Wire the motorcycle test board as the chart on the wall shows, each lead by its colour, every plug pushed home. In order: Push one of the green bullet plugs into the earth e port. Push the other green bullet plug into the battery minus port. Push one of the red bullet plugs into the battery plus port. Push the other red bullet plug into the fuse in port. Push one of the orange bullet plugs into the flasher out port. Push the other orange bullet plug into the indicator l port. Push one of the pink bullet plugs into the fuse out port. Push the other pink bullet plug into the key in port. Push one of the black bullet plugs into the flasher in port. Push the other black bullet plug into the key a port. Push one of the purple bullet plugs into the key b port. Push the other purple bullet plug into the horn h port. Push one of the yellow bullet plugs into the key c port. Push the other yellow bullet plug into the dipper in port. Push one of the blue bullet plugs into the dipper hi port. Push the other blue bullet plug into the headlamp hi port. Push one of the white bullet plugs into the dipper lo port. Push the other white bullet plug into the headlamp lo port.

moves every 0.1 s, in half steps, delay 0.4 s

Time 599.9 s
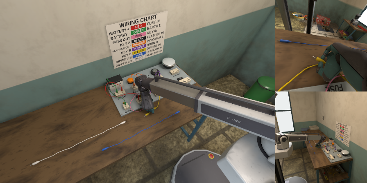C550 R524703383531595507502507400000t518537604i519558604m507532570r492529564l483531556e523650392

R541392524503520542500t501507496i501492495
R544392524504520541500t501508496
R545394525506518540500t501509495i501491494
R545394525507518538500t502510494i502490494
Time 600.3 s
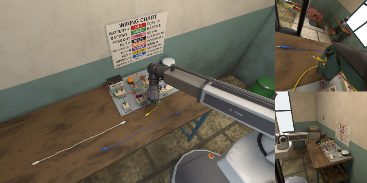C550 R529683386504600505487505401000t518537604i520558604m507532570r492529564l483531556e541631394

R547396527509518537500t501511494
R548396525510518535500
R550398527510516533500i499490493
R551398528511516531500
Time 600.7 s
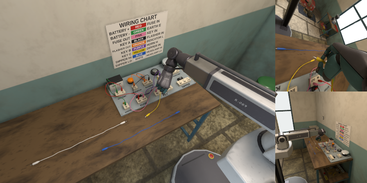C550 R537659390475596510473503404000t518537604i519557604m507532570r492529564l483531556e566612393

R552398530511516528500
R551402528510514527500
R548408528511512525500t504510494
R540426525510510521500
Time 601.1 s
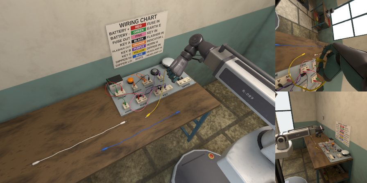C550 R547636396454586522460502408000t517537604i522557604m507532570r492529564l483531556e587596390

R530446518506508514500
R517468511504504507500
R507486507503502503500
R503496506
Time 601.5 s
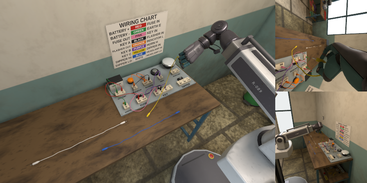C550 R556618400442575533452501413000t517537604i522557604m507532570r492529564l483531556e605584388

hold
Rt502508496i499493496
R500500503t501505497i498496497
Ri499496498
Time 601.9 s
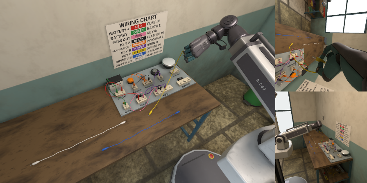C550 R560609403439569538448500415000t519537604i522557604m507532570r492529564l483531556e610579387

hold
Rl500500501
hold
hold
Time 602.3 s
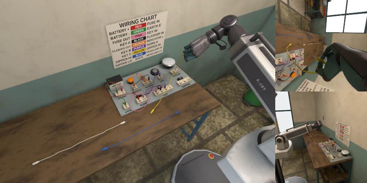C550 R560609403439569538448500415000t519537604i519558604m507532570r492529564l483531556e610579387

hold
R500506503
R500512503e501514499
R501520501
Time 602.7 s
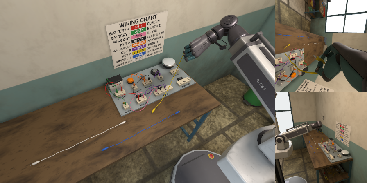C550 R560609403439569538448501415000t519537604i519558604m507532570r492529564l483531557e610579387

R501528501e501530499
R500536503e501538499
R500546503e500548500
R500550503e501550499
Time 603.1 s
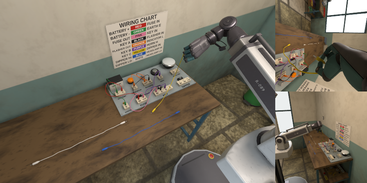C550 R560611403439569538448501415000t519537604i519558604m507532570r492529564l483531557e610581387

R500556503e501556499
R501556501e501556499
R501550501e501550499
R500546503e501548499
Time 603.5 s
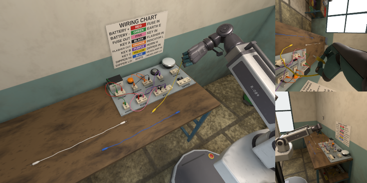C550 R560620403439569538448500415000t519537604i519558604m507532570r492529564l483531557e610589387

R500546503e500546500
R501544501e501546499
R501544501e501546499
R500546503e501546499
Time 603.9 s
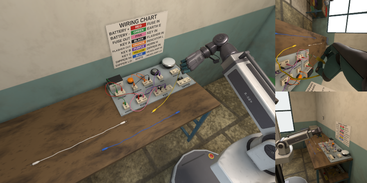C550 R560631403438569538448500415000t519537604i519558604m507532570r492529564l483531557e611600387

R500546503e500548500
R500546503e501548499
R501546501e501546499
R501546501e501548499
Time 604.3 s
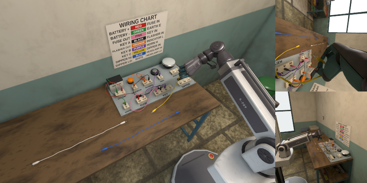C550 R560641403439569538448500415000t519537604i519558604m507532570r492529564l483531557e611610387

R501546501e501546499
R500546503e500546500
R500548503e500548500
R500546503e501546499
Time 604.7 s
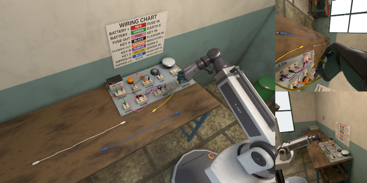C550 R560651403439569538448500415000t519537604i519558604m507532570r492529564l483531557e610620387

R501546501e501546499
R500546500e501546499
R500546500t499505497e501546499
R500544503e500546500
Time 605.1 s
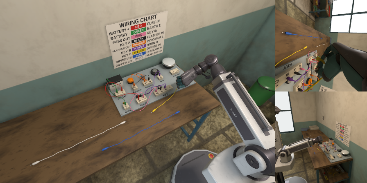C550 R560661403439569538448501415000t519537604i519558604m507532570r492529564l483531557e610630387

R500546503e501546501
R500546503e501546499
R501542501e501544499
R501536501e501538499
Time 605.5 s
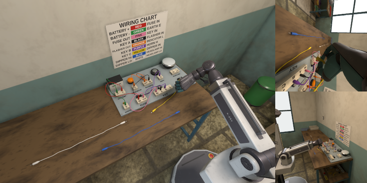C550 R560671403439569538448500415000t519537604i519558604m507532570r492529564l483531557e610640387

R501528501e501530501
R500520503e501520501
R500510503
hold
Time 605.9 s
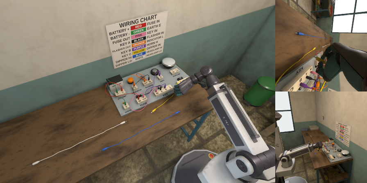C550 R560681403439569538448500415000t518537604i519558604m507532570r492529564l483531557e610649387

hold
hold
R497480511
R494456523
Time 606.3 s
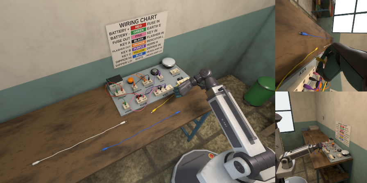C550 R560684403439569538448501415000t518537604i519558604m507532570r492529564l483531557e610654387

R490438544
R486436562499502501500
R480448582
R478466596500500500500t501505497i501493496
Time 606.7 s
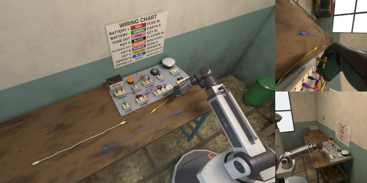C550 R560681405439569538448501414000t518537604i519558604m507532570r492529564l483531557e610653388

R476496600500500500500t501507497i501492495
R478528593t501508496
R486562565500502500500t501509495i502491494
R493580538t501510495i502490494
